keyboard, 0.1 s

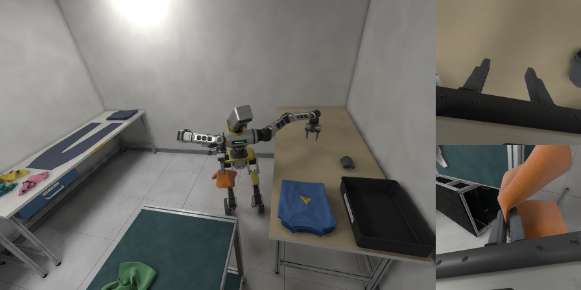R -76 847 996, -3 79 -61, 5 61 79, 8. L 643 932 1412, 0 100 0, 85 0 -53, 60. Base. Camera 1913, -7 54 84, 99 13 0

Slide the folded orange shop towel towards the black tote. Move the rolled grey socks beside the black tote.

R> d1 x2 L> a1 s8 e1 B 0 0 0.8
